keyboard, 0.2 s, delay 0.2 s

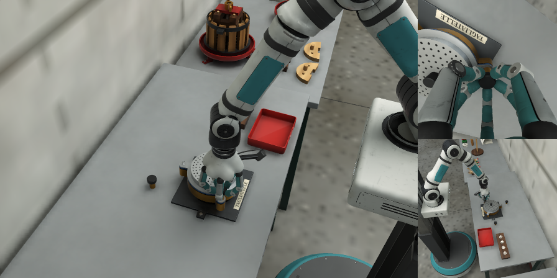R 48 898 737, 0 100 0, -71 0 -71, 24, tips 0 -20 144, 19 -5 145, 11 16 144, -12 16 144, -19 -6 144. Base. Camera 1010, 1 69 72, 100 -2 0

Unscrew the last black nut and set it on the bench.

> q23 x15
